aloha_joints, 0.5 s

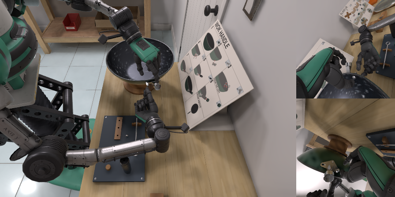R joints 19 29 -7 73 108 -93 97, 463 -164 117, 8 90 43, -16 44 -89, 8, tips 15 30 124, 16 63 125, 6 44 75, -10 40 66, -21 39 59. L joints 72 18 -76 95 58 -51 15, 479 -149 185, 11 -17 -98, -47 86 -21, 45, tips 15 -6 124, 15 -88 125, 6 -44 74, -10 -40 66, -22 -39 59. Torso joints 304. Base. Camera 341 -603 646, 17 60 -78, 96 -29 -1
[1.265, 0.319, -1.330, 1.659, 1.013, -0.882, 0.259, 0.47, 0.015, -0.006, 0.124, 0.015, -0.088, 0.125, 0.006, -0.044, 0.074, -0.010, -0.040, 0.066, -0.022, -0.039, 0.059, 0.324, 0.500, -0.120, 1.278, 1.888, -1.627, 1.687, 0.08, 0.015, 0.030, 0.124, 0.016, 0.063, 0.125, 0.006, 0.044, 0.075, -0.010, 0.040, 0.066, -0.021, 0.039, 0.059, 0.304, 0.000, 0.000, 0.000]

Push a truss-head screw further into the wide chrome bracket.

[1.444, 0.213, -1.364, 1.512, 1.143, -1.204, 0.156, 0.46, 0.014, -0.006, 0.124, 0.015, -0.088, 0.125, 0.006, -0.043, 0.074, -0.010, -0.040, 0.066, -0.021, -0.039, 0.059, 0.324, 0.500, -0.120, 1.278, 1.888, -1.627, 1.687, 0.08, 0.015, 0.031, 0.124, 0.015, 0.063, 0.125, 0.006, 0.044, 0.075, -0.010, 0.040, 0.066, -0.021, 0.039, 0.059, 0.304, 0.000, 0.000, 0.000]
